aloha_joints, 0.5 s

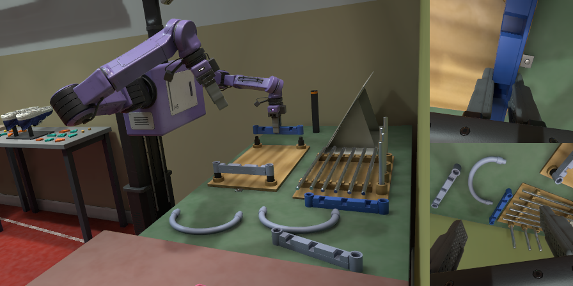R joints 107 82 103 125 -39 -110 48, 426 -278 368, 32 22 -92, -56 83 1, 94. L joints 128 108 40 124 -74 -103 54, 348 433 88, -1 1 -100, 0 100 1, 23. Torso joints 829. Base. Camera 909 -1212 543, -46 84 -27, 89 45 -12
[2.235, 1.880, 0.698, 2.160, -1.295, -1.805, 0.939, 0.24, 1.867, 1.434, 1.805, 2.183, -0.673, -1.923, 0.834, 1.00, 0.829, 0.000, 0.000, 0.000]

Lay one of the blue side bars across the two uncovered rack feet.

[2.238, 1.874, 0.648, 2.137, -1.343, -1.733, 0.900, 0.00, 1.867, 1.433, 1.806, 2.183, -0.673, -1.923, 0.834, 1.00, 0.829, 0.000, 0.000, 0.001]
